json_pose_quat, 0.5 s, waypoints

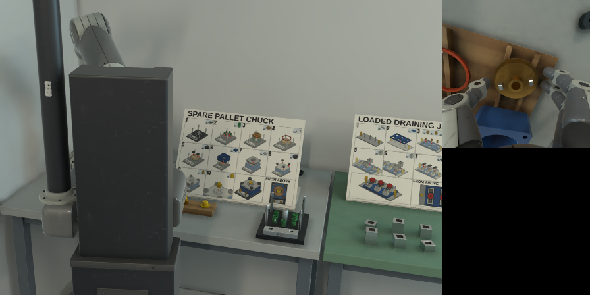R 641 251 789, 0 2 -100, -4 100 2, 104, tips 0 -65 176, 30 62 178, 0 62 178, -30 125 156. Base. Camera -1226 -231 1575, 94 2 -34, 4 -100 3
{"arm": {"position": [0.641, 0.251, 0.789], "rotation": [0.001, -0.020, 1.000, 0.009], "gripper": 0.104, "thumb": [0.000, -0.065, 0.176], "index": [0.030, 0.062, 0.178], "middle": [0.000, 0.062, 0.178], "ring": [-0.030, 0.125, 0.156]}, "base": [0.000, 0.000, 0.000]}

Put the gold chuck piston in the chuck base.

{"arm": {"position": [0.641, 0.251, 0.786], "rotation": [0.003, -0.021, 1.000, 0.010], "gripper": 0.095, "thumb": [0.000, -0.060, 0.176], "index": [0.030, 0.058, 0.178], "middle": [0.000, 0.058, 0.178], "ring": [-0.030, 0.125, 0.157]}}
